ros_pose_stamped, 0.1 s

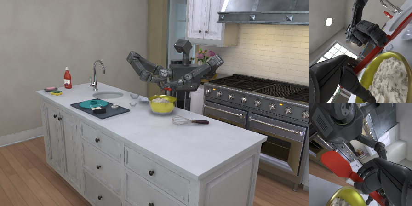R 312 -246 175, 17 51 -85, -15 86 49, 13, tips 13 27 104, 20 52 105, 5 52 105, -8 36 47, -18 35 43. L 410 -252 165, 14 -50 -85, 19 86 -48, 81, tips 13 11 103, 18 -89 104, 3 -89 105, -10 -89 102, -24 -88 86. Base. Camera 2445 -728 711, -94 17 -29, 18 98 2
right_pose: {position: {x: 0.3117, y: -0.2456, z: 0.1753}, orientation: {x: -0.050, y: 0.959, z: 0.258, w: 0.100}}
right_gripper: {position: 0.0129}
right_thumb: {thumb_x: 0.0128, thumb_y: 0.0269, thumb_z: 0.1038}
right_index: {index_x: 0.0197, index_y: 0.0525, index_z: 0.1047}
right_middle: {middle_x: 0.0052, middle_y: 0.0524, middle_z: 0.1047}
right_ring: {ring_x: -0.0084, ring_y: 0.0357, ring_z: 0.0472}
right_little: {little_x: -0.0180, little_y: 0.0349, little_z: 0.0427}
left_pose: {position: {x: 0.4098, y: -0.2515, z: 0.1649}, orientation: {x: 0.077, y: 0.959, z: -0.256, w: 0.094}}
left_gripper: {position: 0.0806}
left_thumb: {thumb_x: 0.0130, thumb_y: 0.0107, thumb_z: 0.1032}
left_index: {index_x: 0.0180, index_y: -0.0887, index_z: 0.1043}
left_middle: {middle_x: 0.0035, middle_y: -0.0895, middle_z: 0.1054}
left_ring: {ring_x: -0.0104, ring_y: -0.0894, ring_z: 0.1025}
left_little: {little_x: -0.0237, little_y: -0.0877, little_z: 0.0859}
base: {forward: 0.0000, left: 0.0000, turn_left: 0.000}

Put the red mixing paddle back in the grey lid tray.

right_pose: {position: {x: 0.3114, y: -0.2453, z: 0.1756}, orientation: {x: -0.050, y: 0.960, z: 0.258, w: 0.101}}
right_gripper: {position: 0.0000}
right_thumb: {thumb_x: 0.0140, thumb_y: 0.0435, thumb_z: 0.0977}
right_index: {index_x: 0.0184, index_y: 0.0436, index_z: 0.1018}
right_middle: {middle_x: 0.0047, middle_y: 0.0436, middle_z: 0.1008}
right_ring: {ring_x: -0.0089, ring_y: 0.0353, ring_z: 0.0468}
right_little: {little_x: -0.0177, little_y: 0.0349, little_z: 0.0426}
left_pose: {position: {x: 0.4165, y: -0.2298, z: 0.2034}, orientation: {x: 0.091, y: 0.957, z: -0.267, w: 0.067}}
left_thumb: {thumb_x: 0.0129, thumb_y: 0.0108, thumb_z: 0.1035}
left_index: {index_x: 0.0179, index_y: -0.0890, index_z: 0.1048}
left_middle: {middle_x: 0.0036, middle_y: -0.0893, middle_z: 0.1053}
left_ring: {ring_x: -0.0103, ring_y: -0.0896, ring_z: 0.1024}
left_little: {little_x: -0.0230, little_y: -0.0870, little_z: 0.0857}
